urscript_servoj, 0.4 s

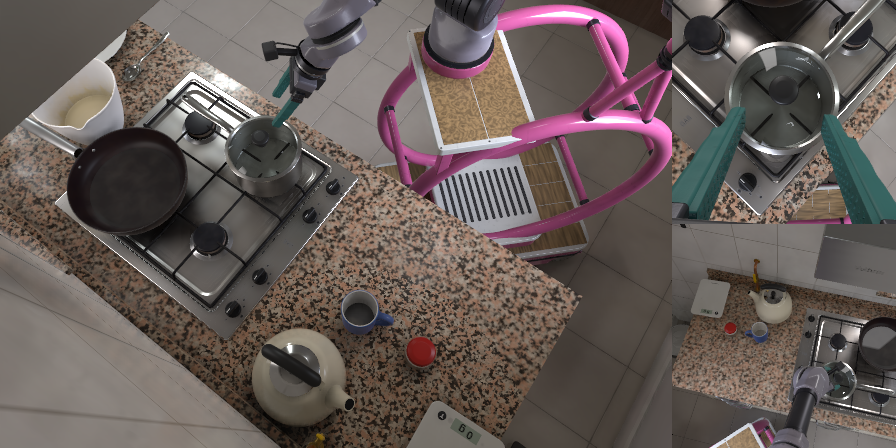R joints -39 8 -3 121 -47 38 -119, 687 143 281, 50 -5 -86, -11 -99 0, 62. Camera 644 784 1148, -4 -39 -92, -99 15 -2
servoj([-0.6843, 0.1427, -0.0599, 2.1118, -0.8174, 0.6691, -2.0836])
rq_move(57)

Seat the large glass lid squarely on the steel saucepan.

halt
